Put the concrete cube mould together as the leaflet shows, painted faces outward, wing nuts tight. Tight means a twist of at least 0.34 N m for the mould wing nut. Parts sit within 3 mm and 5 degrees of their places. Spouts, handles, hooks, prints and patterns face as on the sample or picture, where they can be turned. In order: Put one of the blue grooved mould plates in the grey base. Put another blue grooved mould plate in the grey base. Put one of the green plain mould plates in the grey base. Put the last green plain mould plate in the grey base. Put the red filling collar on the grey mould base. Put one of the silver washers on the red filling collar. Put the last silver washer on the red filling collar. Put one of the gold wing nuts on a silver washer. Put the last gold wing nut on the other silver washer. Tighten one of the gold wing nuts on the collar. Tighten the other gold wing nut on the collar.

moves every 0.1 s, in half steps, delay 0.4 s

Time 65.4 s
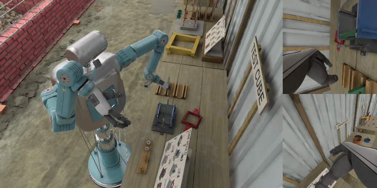C548 R483653372570565530521521405096t515488623i521606624m504606625e416684381 L548810555536577552418500557018t515477624i516430626m507457575e529705565

L513524571500480500500
L510526554500486500500
L505522532500490500500
L501518516
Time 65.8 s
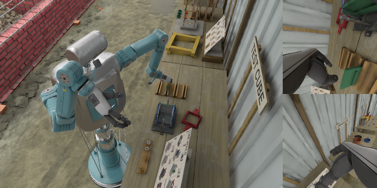C548 R483653372570565530521521405096t515488623i521606624m504606625e416684381 L551813576523577560407500536018t515477624i516430626m507457575e529705566

L501512504502498499500
hold
hold
hold
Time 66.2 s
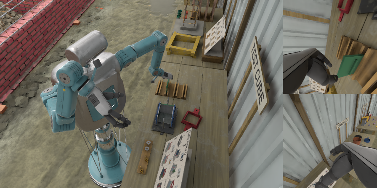C548 R483653372570565530521521405096t515488623i521606624m504606625e416684381 L553818588515577562403500524018t515477624i516430626m507457575e528708568

L506510498498500501500
L511522496
L511530496
L506534498
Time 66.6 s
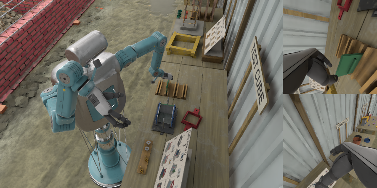C548 R483653372570565530521521405096t515488623i521606624m504606625e416684381 L553820589515576563403500523018t515477624i516430626m507457575e527710568

L502534499
L499532498500502500500
L499528498
L500522500
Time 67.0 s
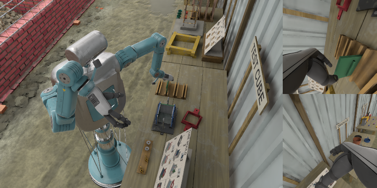C548 R483653372570565530521521405096t515488623i521606624m504606625e416684381 L554823588515577562403500523018t515477624i516430626m507457575e526714569

L500512500
hold
hold
Lt500497500i499503500
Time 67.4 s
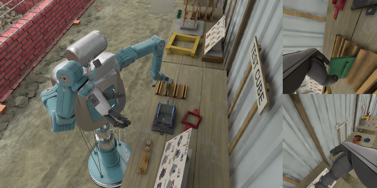C548 R483653372570565530521521405096t515488623i521606624m504606625e416684381 L555830588515577562403500524018t515477624i516430626m507457575e524721571

Lt500495500i499505500
Li500506500
Lt500496500i500506500
Lt500496500i501506500
Lt500496500i501506500
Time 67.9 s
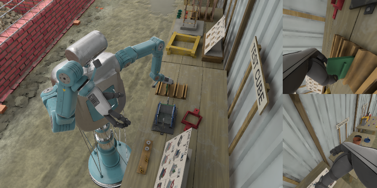C548 R483653372570565530521521405096t515488623i521606624m504606625e416684381 L555832588515577562403500524017t515476624i515431626m507457575e524722572

Lt500496500i501506500
Lt500496500i501506500
Lt500496500i501506500
Lt500498500i501506499
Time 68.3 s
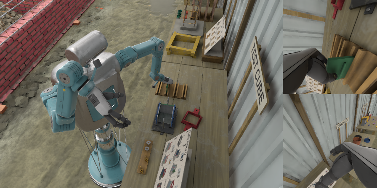C548 R483653372570565530521521405096t515488623i521606624m504606625e416684381 L555832588515577562403500524008t515471624i515438626m507457575e524722572

Lt501492497i501509496m500500498
Lt502483494i503517492m500500497
Lt503475490i504523488m500500497
Lm500500497
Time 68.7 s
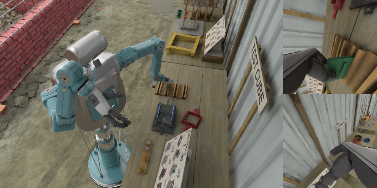C548 R483653372570565530521521405096t515488623i521606624m504606625e416684381 L555832588515577562403500524001t515467624i516444626m507457575e524722572

Li503523489m500500497
Lm500500497
Lm500500497
L500500500
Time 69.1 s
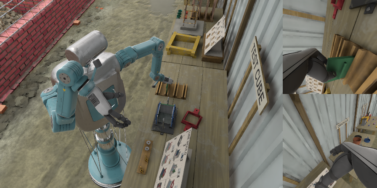C548 R483653372570565530521521405096t515488623i521606624m504606625e416684381 L555832588515577562403500524000t516465624i518446625m507456572e524722572

Lm500500497
hold
Lm500500497
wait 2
Lm500499498
Le502498499
L500498500
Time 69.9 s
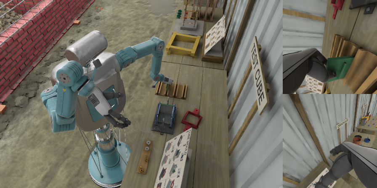C548 R483653372570565530521521405096t515488623i521606624m504606625e416684381 L555832588515577562403500524000t515465624i516447625m507456565e524722572

L500486500
L500472500e507472496
Re500500500 L502458499e495462510
L499452498
L499444498500498500500
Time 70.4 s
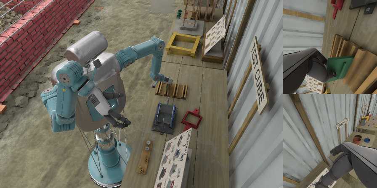C548 R483653372570565530521521405096t515488623i521606624m504606625e416684382 L554832588515577562403500524000t515465624i516446625m507455563e524722572

L496432501501494502500
L491422497501486502500
L491424486500480500500
L497424465500476500500
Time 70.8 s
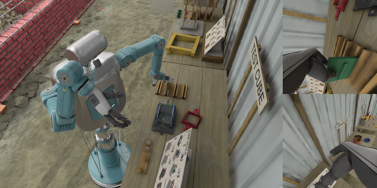C548 R483653372570565530521521405096t515488623i521606624m504606625e416684381 L556826587516577562403500525000t516465624i516447625m507455563e525717571

L499420448500470500500
L496426432500464500500
L492438420500460500500
L491450410500458500500
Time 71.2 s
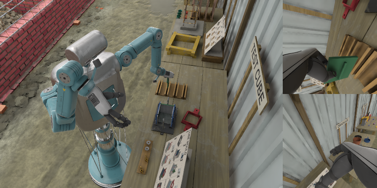C548 R483653372570565530521521405096t515488623i521606624m504606625e416684381 L554811586508577564401499514000t516465624i516447625m507455563e520704576

L490460406500456500500
L489470405502452499500
L490476406503452501500
L493482429501464502500
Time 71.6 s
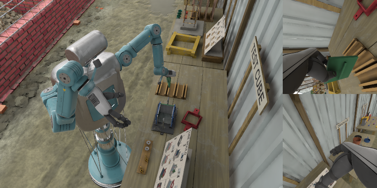C548 R483653372570565530521521405096t515488623i521606624m504606625e416684381 L552797571491577563401499487000t516465624i516447625m507455563e517698577

L493488454500476500500
L494492468502482499500
L494494470502484499500
L496494470500486500500
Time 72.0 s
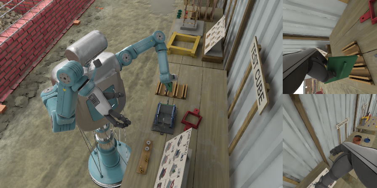C548 R483653372570565530521521405096t515488623i521606624m504606625e416684381 L549792551471577557411499455000t516465624i516447625m507455563e524710572

L497496467500486500500
L496498470501486502500e516516478
L496498476501488502500e516504478
L500492481500490500500t500477490e516492480
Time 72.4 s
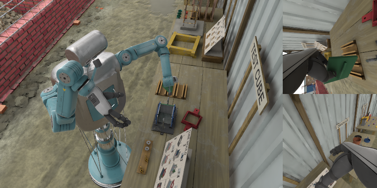C548 R483653372570565530521521405096t515488623i521606624m504606625e416684381 L548791544463577553418499443000t516465624i516447625m507455563e528717567

L498492482501490497500e518484477
L499492479499490498500e517486475
L499494479500490500500e515488476
L497496480500490500500
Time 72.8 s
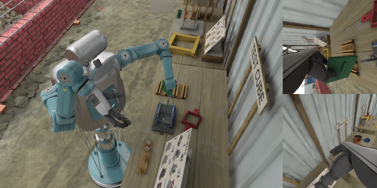C548 R483653372570565530521521405096t515488623i521606624m504606625e416684381 L547791538458576549423499436000t516465624i516447625m507455563e531720562

L497496480500490500500
L497494480500490500500
L499494477500490500500
L495494455500480500500e519494458
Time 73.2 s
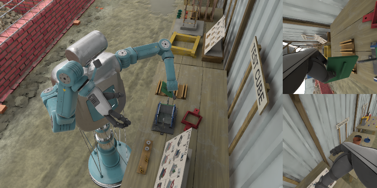C548 R483653372570565530521521405096t515488623i521606624m504606625e416684381 L546790534455576546428499430000t515465624i516446625m507455563e535718557

L490494425500466500500e528494432
L487496405500460500500e528498415
L486500401500458500500e523502412
L485504406498462501500e517498414
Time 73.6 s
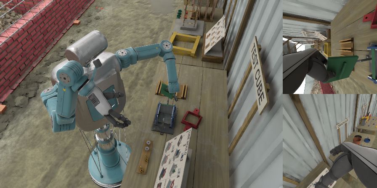C548 R483653372570565530521521405096t515488623i521606624m504606625e416684381 L545790530451576542434500425000t515465624i516446625m507455563e537718553

L485508412498468501500e512500418
L490514425500476500500e506510430
L492522444500482500500e501514447
L495526466498488501500
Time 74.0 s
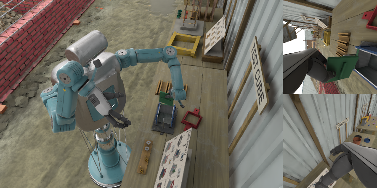C548 R483653371570565530521521405096t515488623i521606624m504606625e416684381 L542790509441576527459500409000t515465623i516446625m507455563e542717536

L497526484498492501500
L499522496
L500516500
L502510499
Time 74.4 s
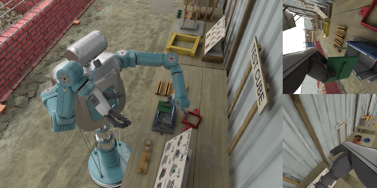C548 R483653371570565530521521405096t515488623i521606624m504606625e416684381 L540795495437576517474500403000t515465623i516446625m507455563e544719521

hold
hold
hold
hold
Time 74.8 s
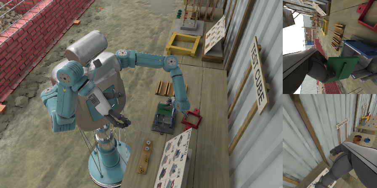C548 R483653372570565530521521405096t515488623i521606624m504606625e416684381 L539800493437576515477499403000t515465623i516446625m507455563e543722518

L499502498505502496500
L499510498509502495500
L499512498509502495500
L499508498507502496500
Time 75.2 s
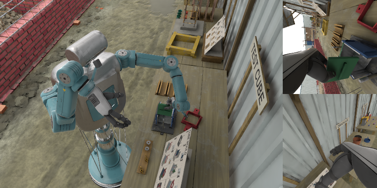C548 R483653372570565530521521405096t515488623i521606624m504606625e416684381 L539800493437576515477499403000t515465623i516446625m507455563e543722518

L499504498
hold
hold
hold
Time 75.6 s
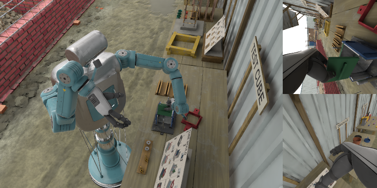C548 R483653371570565530521521405096t515488623i521606624m504606625e416684381 L539802493440577520475505403000t515465623i516446625m507455563e543724515

L500500500499500498500
L502504499
L500506500499500498500
L500506500
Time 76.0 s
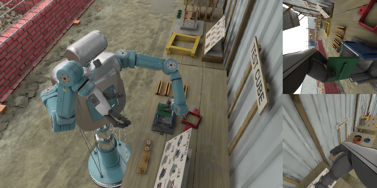C548 R483653372570565530521521405096t515488623i521606624m504606625e416684381 L539803493440577521475506403000t515465623i516446625m507455563e543725514

L500504500
L500504500
hold
hold
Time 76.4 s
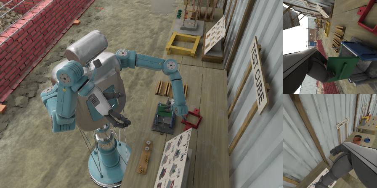C548 R483653372570565530521521405096t515488623i521606624m504606625e416684381 L539805493441578520475506403000t515465623i516446625m507455563e542725513

Lt502478491
hold
hold
L501508497
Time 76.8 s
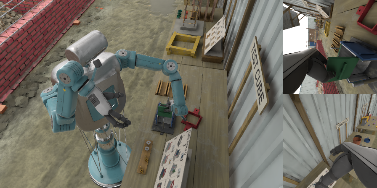C548 R483653372570565530521521405096t515488623i521606624m504606625e416684381 L539806493441578520475506403000t515465623i516446625m507455563e542726513

L501522497
L500534500
L500538500
L500542500
L499542498
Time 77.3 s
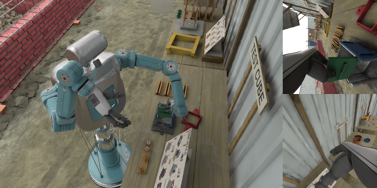C548 R483653372570565530521521405096t515488623i521606624m504606625e416684381 L539808493441578520475506403000t515465623i516446625m507455563e542727513

L499542498
L499542498
L499540498
L499538498
